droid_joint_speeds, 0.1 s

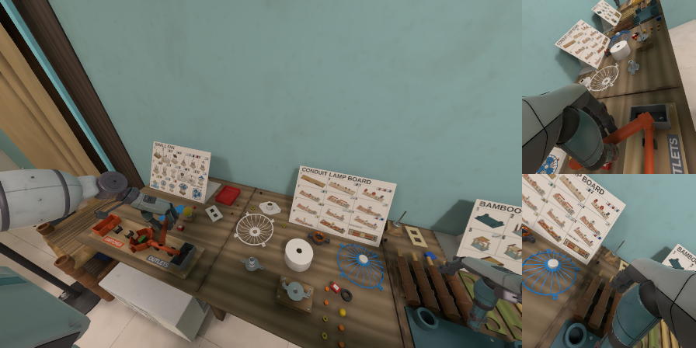R joints 31 90 -43 127 50 -50 53, 494 -430 990, -7 0 -100, 100 0 -7, 119, tips 21 -14 152, 30 130 154, 6 130 154. L joints 89 98 -106 106 123 -44 -72, 422 560 944, 1 2 -100, -54 84 1, 15, tips 21 -38 153, 34 -73 154, 9 -73 153. Torso joints 557. Base. Camera 126 29 1552, 76 27 -60, 34 -94 0

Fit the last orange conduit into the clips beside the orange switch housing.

[0.02, 0.02, 0.01, 0.01, 0.01, 0.01, 0.00, 0.00, 0.000, 0.000, 0.000, 0.000, 0.000, 0.000, 0.000, 0.000, 0.000, 0.07, 0.21, -0.09, -0.19, 0.06, 0.23, 0.25, 1.00, 0.000, 0.000, 0.000, 0.000, 0.000, 0.000, 0.000, 0.000, 0.000, -0.007, 0.000, 0.000, 0.00]
